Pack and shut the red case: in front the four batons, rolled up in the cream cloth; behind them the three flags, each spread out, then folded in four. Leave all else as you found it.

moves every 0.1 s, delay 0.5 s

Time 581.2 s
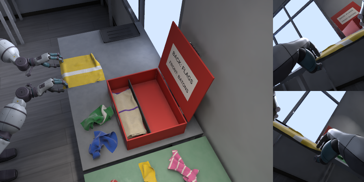C551 R376814508573563526560423521035t521530653i530585655m506586654e291815377 L356813568573563526440577479034t522467652i530412654m505413655e205764604

R500497500i500498501m500496501 L501497500i500503500m500504500
R501497500i500498500m500499500 L501497500t500496500i500505500m500505500
R500497501t501514496i500491497m500496498 L500497500i500504500m500504500
R500497501t502525492i500483494m500492497 L500497500t500495500i500504500m500505500
R500497500t502526491i500483494m500491497 L500497500i500505500m500504500
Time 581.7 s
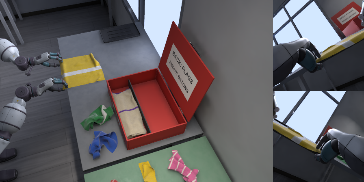C551 R376813508573564526560423521024t522536653i530580654m506581654e291815377 L356812568573564526440577479026t521464653i530418655m506418654e205764604

Rt501513495i500491497 Lt500495500m500505500
R501497500t502515494i499489496m500496499 L500498500t500495500i500505500m500505500
R500497500i499488496m500497500 L500497500t500495500i500505500m500505500
R500497500t503514495i499487496m500497500 Lt500495500i500505500m500505500
R500498500t504515494i499486495m500496499 L500497500t500495500i500505500m500505500
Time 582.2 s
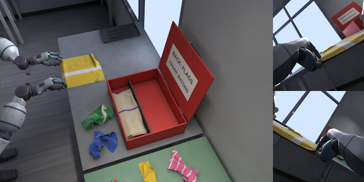C551 R376811509573564526560423521000t522552649i530569652m506572652e292815378 L356810568573564526440577479013t522458653i530424654m506426654e205763605

Rt504516494i499485495m500496499 Lt500495500i500505500m500505500
Rt504517493m501495498 Lt500494500i500506500m500506500
Ri500484494 Lt500493499i500507499m500506499
Rt505518492m501495498 Lt500491497i500506498m500504498
Lt502478492i499514495m501508496
